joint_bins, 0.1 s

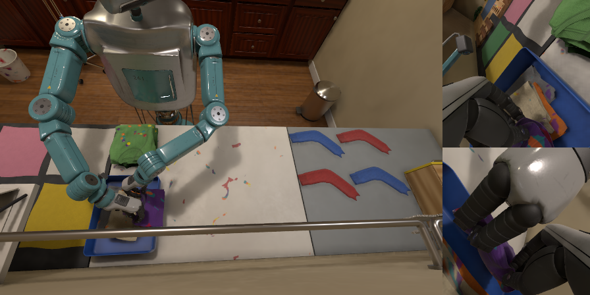R joints 84 12 -85 46 107 -41 -72, 675 -27 104, 40 4 -92, 8 99 8, 0, tips 16 38 124, 18 54 124, 4 49 126. L joints 76 9 -71 66 73 -61 -38, 580 -24 102, 20 11 -97, -11 99 8, 0, tips 14 -37 124, 21 -53 124, 3 -50 127. Torso joints 297. Base. Camera 785 217 905, -44 10 -89, 5 99 9

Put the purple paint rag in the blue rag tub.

125 131 131 129 129 128 123 0 128 128 128 128 128 128 128 128 128 128 123 127 122 127 128 127 0 128 128 128 128 128 128 128 128 128 128 128 128 128
